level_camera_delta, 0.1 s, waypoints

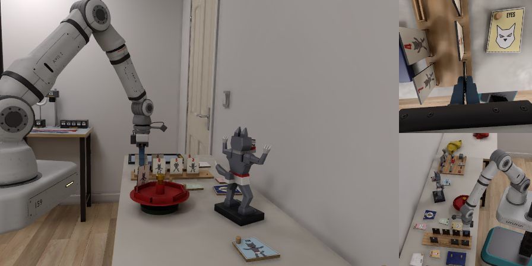R -225 278 1118, 0 100 0, 24 0 -97, 2. Camera 351, 1 13 99, 100 -5 0

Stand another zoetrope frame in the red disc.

R501438497500500500498
